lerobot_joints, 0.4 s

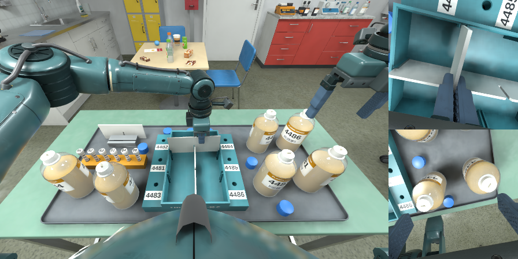R joints 103 69 -77 111 -76 112 -134, 382 -329 315, 0 0 -100, -1 -100 0, 110. L joints 98 8 -108 83 101 -72 -18, 464 -26 129, 0 -5 -100, -100 -1 0, 3. Torso joints 420. Base. Head 0 45. Camera 111 0 530, 71 0 -71, 0 -100 0
{"right_j1.pos": 102.7, "right_j2.pos": 69.2, "right_j3.pos": -76.6, "right_j4.pos": 111.4, "right_j5.pos": -75.9, "right_j6.pos": 111.8, "right_j7.pos": -134.3, "right_grip.pos": 100, "left_j1.pos": 98.0, "left_j2.pos": 8.4, "left_j3.pos": -107.5, "left_j4.pos": 83.1, "left_j5.pos": 101.3, "left_j6.pos": -72.2, "left_j7.pos": -17.8, "left_grip.pos": 3, "t1.pos": 419.7, "forward.pos": 0.0, "left.pos": 0.0, "turn_left.pos": 0.0, "pan.pos": -0.1, "tilt.pos": 45.0}

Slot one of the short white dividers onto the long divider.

{"right_j1.pos": 102.7, "right_j2.pos": 69.3, "right_j3.pos": -76.6, "right_j4.pos": 111.4, "right_j5.pos": -75.9, "right_j6.pos": 111.7, "right_j7.pos": -134.3, "right_grip.pos": 100, "left_j1.pos": 95.8, "left_j2.pos": 5.1, "left_j3.pos": -111.0, "left_j4.pos": 80.3, "left_j5.pos": 99.8, "left_j6.pos": -70.4, "left_j7.pos": -17.2, "left_grip.pos": 0, "t1.pos": 420.1, "forward.pos": -0.3, "left.pos": -0.1, "turn_left.pos": 0.0, "pan.pos": -0.1, "tilt.pos": 45.0}
